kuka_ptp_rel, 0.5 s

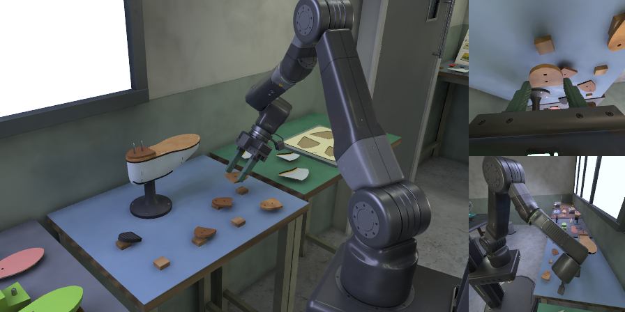R joints 33 45 81 43 67 -118, 522 -195 72, 29 56 -78, -89 46 0, 55. Torso joints 414. Base. Camera -25 774 647, 45 -79 -42, -86 -50 2

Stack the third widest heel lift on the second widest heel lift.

PTP_REL {A1 -8.64, A2 -15.00, A3 13.19, A4 4.84, A5 -25.95, A6 33.18}
GRIP(52.1)
